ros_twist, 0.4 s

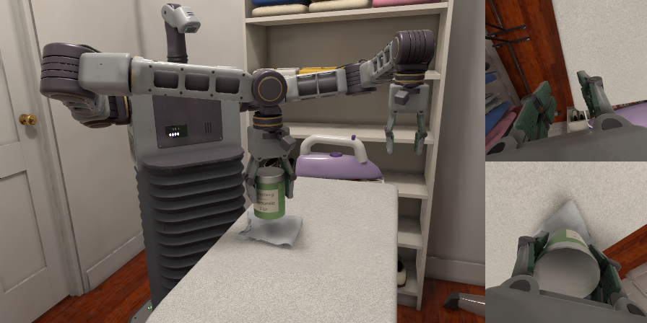R 521 66 981, -1 0 -100, -17 -99 0, 70. L 558 419 1048, -1 0 -100, -65 -76 0, 50. Camera 1228 -286 1283, -89 36 -28, 39 92 -4

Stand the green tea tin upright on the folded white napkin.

right_twist: {linear: {x: 0.004, y: -0.003, z: -0.011}, angular: {x: 0.00, y: 0.00, z: 0.00}}
right_gripper: {position: 0.062}
left_twist: {linear: {x: -0.001, y: 0.001, z: 0.000}, angular: {x: 0.00, y: 0.00, z: 0.00}}
left_gripper: {position: 0.050}
